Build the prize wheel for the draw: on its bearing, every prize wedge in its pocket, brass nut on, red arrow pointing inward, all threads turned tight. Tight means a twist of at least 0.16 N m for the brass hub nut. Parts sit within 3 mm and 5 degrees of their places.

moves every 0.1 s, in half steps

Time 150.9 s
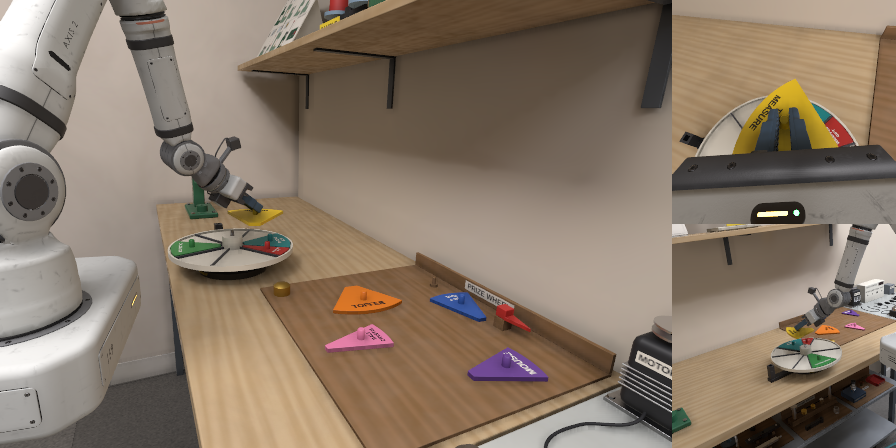C515 R454552491550559563576505435012e416433414

R397508585502466500500
R401518583502468500500
R416538570504474502500
R435554552504478502500
R466558530
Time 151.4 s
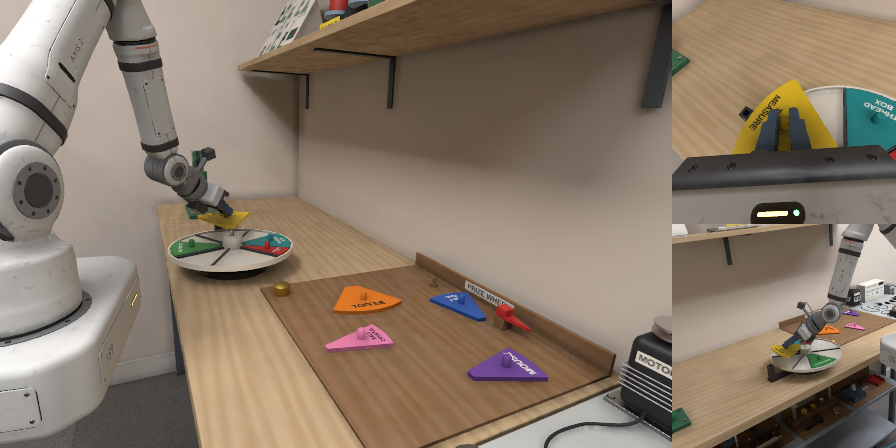C515 R432561509534557575589506455012e409440426

R489546511
R500526500
R500508500
R500500500500500500500
hold
R502500500
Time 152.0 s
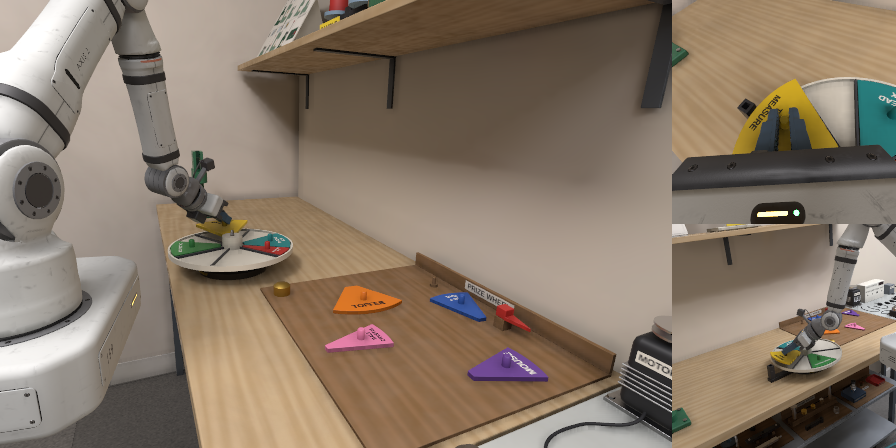C515 R432566509533557575589507455012e409445431

R500506498502500498500
R498510496504502498500
R498512496504502498500
R500512498
R502512496
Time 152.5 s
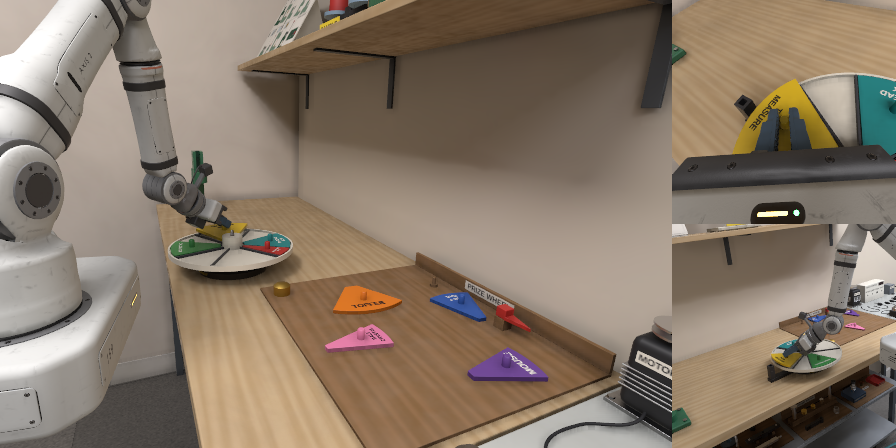C515 R432569509535555576589506455012e408447434

R504508494
R503504492
R502504494498500498500
R502506498494500496500
R500506500492500497500
